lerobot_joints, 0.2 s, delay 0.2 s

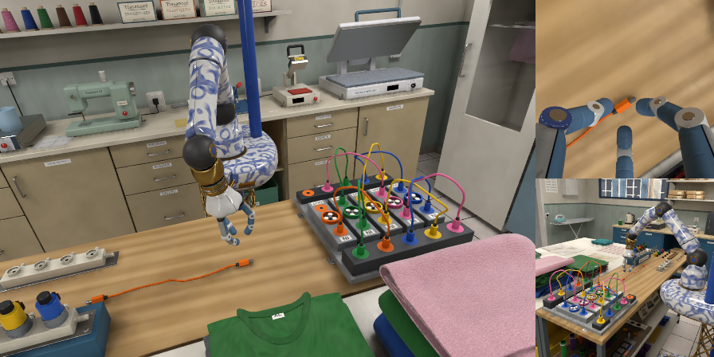R joints 6 38 -10 96 25 53 -59, 538 -51 89, -1 24 -97, 88 47 11, 30, tips 0 -23 147, 19 11 147, -20 11 147. Torso joints 584. Base. Camera 1201 -126 612, -85 21 -48, 28 96 -7
{"j1.pos": 5.9, "j2.pos": 37.7, "j3.pos": -9.8, "j4.pos": 96.3, "j5.pos": 24.5, "j6.pos": 52.9, "j7.pos": -58.6, "grip.pos": 21, "thumb_x.pos": 0.0, "thumb_y.pos": -23.1, "thumb_z.pos": 146.8, "index_x.pos": 19.3, "index_y.pos": 11.4, "index_z.pos": 146.5, "middle_x.pos": -20.0, "middle_y.pos": 11.2, "middle_z.pos": 146.6, "t1.pos": 584.1, "forward.pos": 0.0, "left.pos": 0.0, "turn_left.pos": 0.0}

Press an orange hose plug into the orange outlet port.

{"j1.pos": 7.9, "j2.pos": 42.5, "j3.pos": -8.4, "j4.pos": 95.2, "j5.pos": 25.4, "j6.pos": 49.4, "j7.pos": -61.9, "grip.pos": 21, "thumb_x.pos": 0.0, "thumb_y.pos": -22.9, "thumb_z.pos": 147.0, "index_x.pos": 19.8, "index_y.pos": 11.7, "index_z.pos": 146.9, "middle_x.pos": -19.8, "middle_y.pos": 12.0, "middle_z.pos": 146.8, "t1.pos": 584.1, "forward.pos": 0.0, "left.pos": 0.1, "turn_left.pos": 0.0}
